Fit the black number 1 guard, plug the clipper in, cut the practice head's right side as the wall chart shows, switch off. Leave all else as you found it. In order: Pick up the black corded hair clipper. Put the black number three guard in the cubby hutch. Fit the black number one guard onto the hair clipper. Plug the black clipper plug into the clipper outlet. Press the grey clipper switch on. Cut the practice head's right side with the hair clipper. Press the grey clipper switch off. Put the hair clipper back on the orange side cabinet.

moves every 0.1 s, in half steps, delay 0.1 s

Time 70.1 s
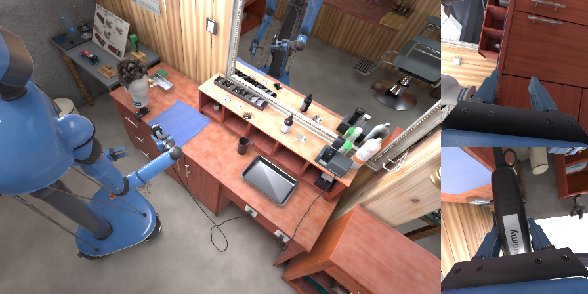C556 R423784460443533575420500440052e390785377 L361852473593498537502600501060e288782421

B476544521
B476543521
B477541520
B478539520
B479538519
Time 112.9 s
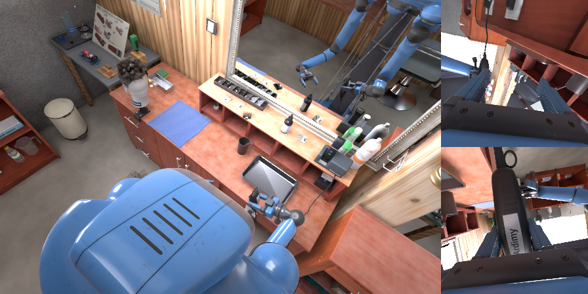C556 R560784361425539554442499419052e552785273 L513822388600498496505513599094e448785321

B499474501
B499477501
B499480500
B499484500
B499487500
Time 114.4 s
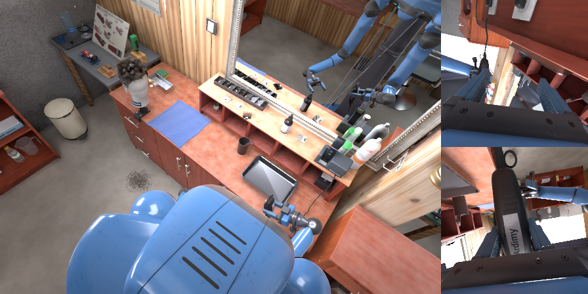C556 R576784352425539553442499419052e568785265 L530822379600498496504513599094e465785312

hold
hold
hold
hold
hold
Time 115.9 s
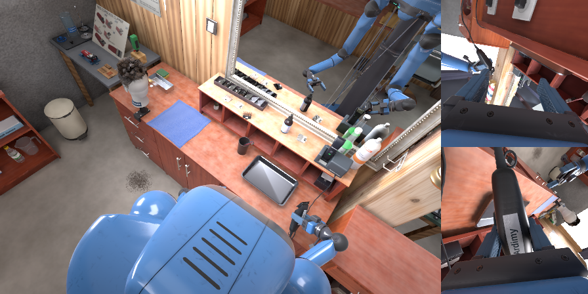C556 R618788342459559569411457484052e576784265 L530822379600498496504513599094e465785312

R623474487476552518500
R623474487479552518500
R624476484479550518500
R623478480478550517500
R621482474476550518500
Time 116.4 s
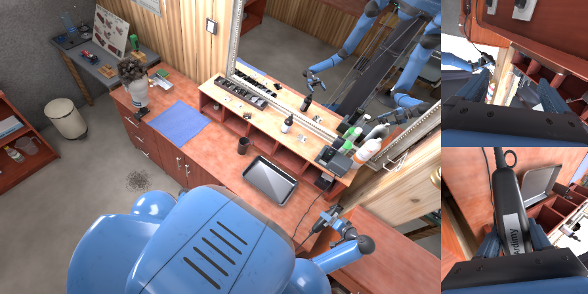C556 R655782338484571569428444541052e598777271 L530822379600498496504513599094e465785312

R620488467476550518500
R619494458473550518500
R614498449472548519500
R609502438470550517500
R601508429469550518500
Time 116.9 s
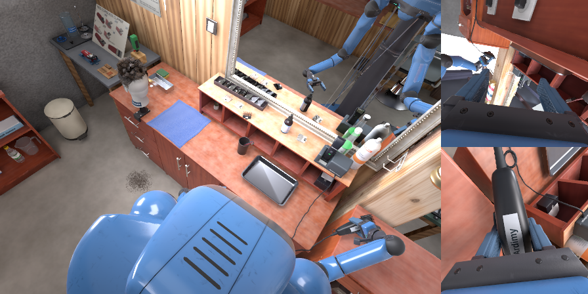C556 R684782327497583555462448576052e614767273 L530822379600498496504513599094e465785312

R594514419466550518500
R587516409462548519500
R577516402460548520500
R564514399460548517500
R549512405464542515500
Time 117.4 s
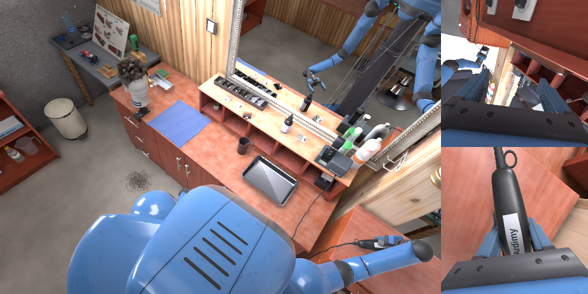C556 R709788300499598521515479597052e633749272 L530822379600498496504513599094e465785312

R534512422468532511500
R518524451479518508500
R506538481491508504500
R499536496
R500524500
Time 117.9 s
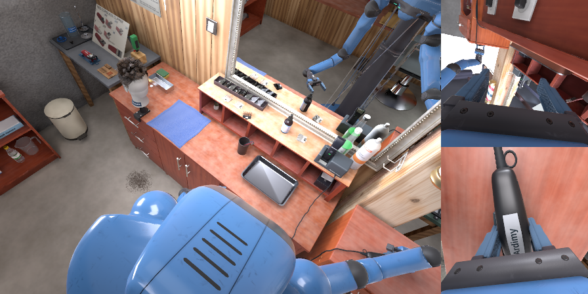C556 R714796289495600506532496595052e638741271 L530822379600498496504513599094e465785312

R500508500
hold
hold
hold
hold
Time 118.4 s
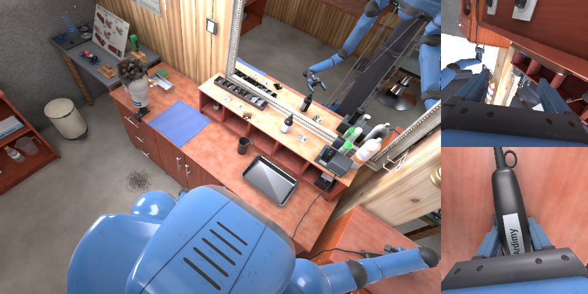C556 R714798289495600506531496595052e638741271 L530822379600498496504513599094e465785312

R498500501500500500531
hold
hold
hold
hold
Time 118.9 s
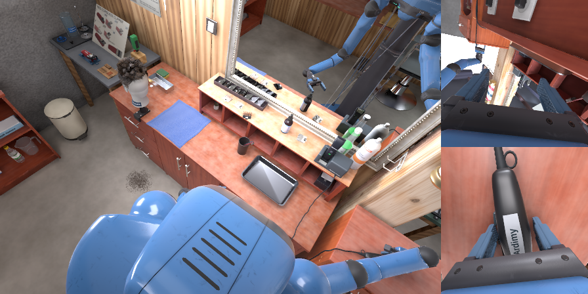C556 R714798289495600506531496595076e638741271 L529822379600498496504513599094e465785312

hold
R499484498
R500458500
R499438498500500497500
R494426499500500493500
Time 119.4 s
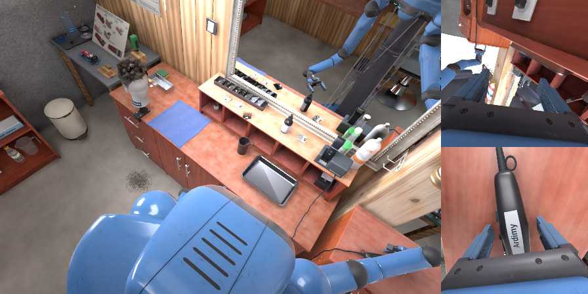C556 R714790289496600506531496595083e638741271 L530822379600498496504513599094e465785312

R488434497502500483500
R479452496505500474500
R472466493508500467500
R471468494508500464500
R472468493508500464500
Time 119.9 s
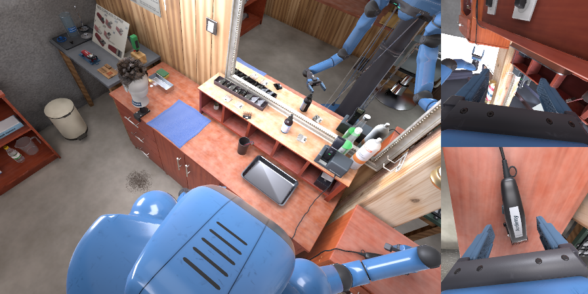C556 R708776288521597511529484594083e626757269 L530822379600498496504513599094e465785312

R479476496506500471500
R485484496503500480500
R492492499503500490500
hold
hold
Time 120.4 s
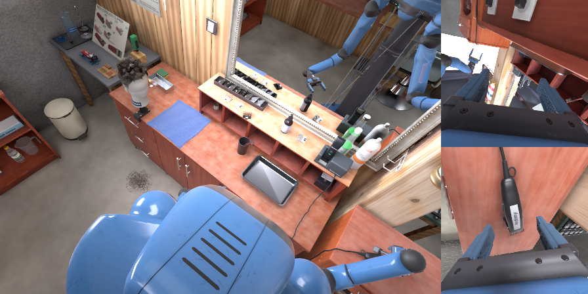C556 R704772287537592514525476594083e619765267 L529822379600498496504513599094e465785312

hold
hold
hold
hold
hold
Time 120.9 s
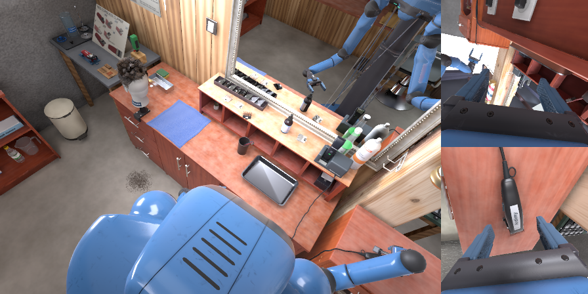C556 R704773287537592514525476594083e619764267 L529822379600498496504513599094e465785312

hold
hold
hold
hold
hold
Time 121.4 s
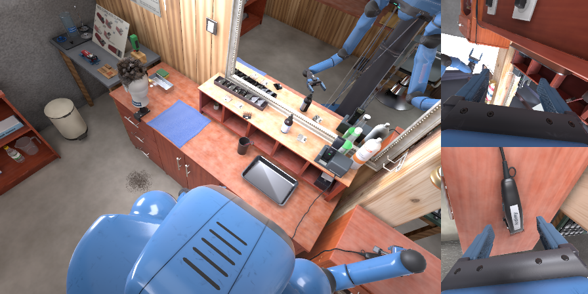C556 R704773287536592514525476594083e619764267 L530822379600498496504513599094e465785312

done
